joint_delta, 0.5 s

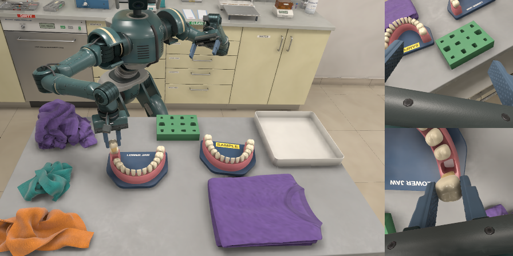R joints 89 80 -78 90 -90 100 41, 421 -493 127, 1 1 -100, -51 -86 -1, 29. L joints 52 45 -21 136 -92 73 -17, 372 73 275, 36 -82 -44, -90 -18 -39, 110. Torso joints 318. Base. Camera 1112 -986 870, -45 64 -62, 77 63 8

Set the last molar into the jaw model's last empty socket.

R477503491503499464502471 B500500500
